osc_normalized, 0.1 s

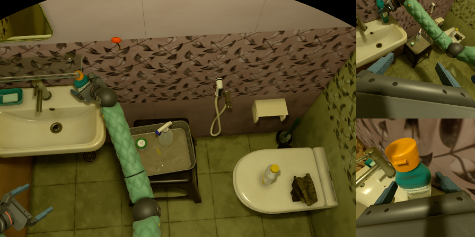R 1122 -33 949, 66 58 -47, 66 -75 0, 100. L 576 99 1118, 54 -54 -64, -74 -66 -7, 110. Camera 253 -341 2414, 40 -6 -91, -13 -99 1

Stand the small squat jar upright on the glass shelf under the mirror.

[-0.019, -0.015, 0.013, 0.000, 0.000, 0.000, -0.82, 0.000, 0.000, 0.000, 0.000, 0.000, 0.000, -1.00]
